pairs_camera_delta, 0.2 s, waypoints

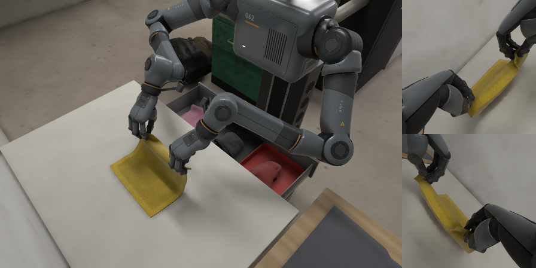R -181 -3 978, -3 72 69, -51 58 -63, 1, tips 19 44 120, 25 62 125, 6 60 124, -13 56 121. L -57 89 871, -8 69 71, 88 -28 38, 0, tips 16 -48 119, 24 -55 123, 6 -55 124, -13 -52 121. Base. Camera 953, 0 -67 -74

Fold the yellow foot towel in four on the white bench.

R: position x=-14 y=+11 z=-3 rotation rx=+1.4 ry=+0.9 rz=-0.1 grip=-1 thumb thumb_x=+1 thumb_y=+15 thumb_z=-7 index index_x=-1 index_y=-15 index_z=-5 middle middle_x=+0 middle_y=-6 middle_z=-3 ring ring_x=+0 ring_y=+0 ring_z=+0 | L: position x=-15 y=+14 z=-4 rotation rx=+0.7 ry=+0.7 rz=-1.3 thumb thumb_x=+4 thumb_y=-13 thumb_z=-6 index index_x=-1 index_y=+12 index_z=-5 middle middle_x=+0 middle_y=+6 middle_z=-3 ring ring_x=+0 ring_y=-1 ring_z=+0 | base forward=+0 left=+0 turn_left=+0.0
